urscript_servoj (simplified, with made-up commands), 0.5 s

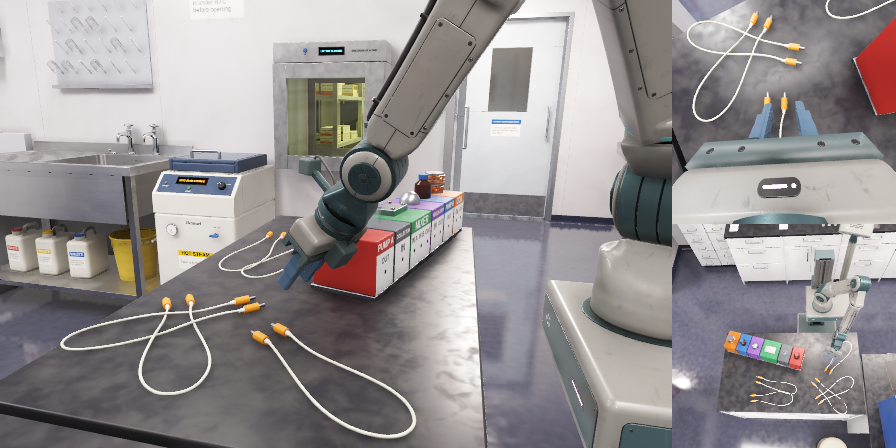R joints -57 33 -51 131 22 -3 21, 543 27 956, 56 -28 -78, -44 -90 1, 32. Torso joints 544. Base. Camera 319 667 1203, 24 -94 -24, -97 -25 1
servoj([-0.9955, 0.5763, -0.8836, 2.2920, 0.3888, -0.0592, 0.3702])
rq_move(181)
set_torso([0.544])
set_base([0.000, 0.000, 0.0000])

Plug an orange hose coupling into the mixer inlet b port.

servoj([-1.0580, 0.7883, -0.8726, 2.2447, 0.5329, -0.1515, 0.4893])
set_base([0.000, 0.000, 0.0002])
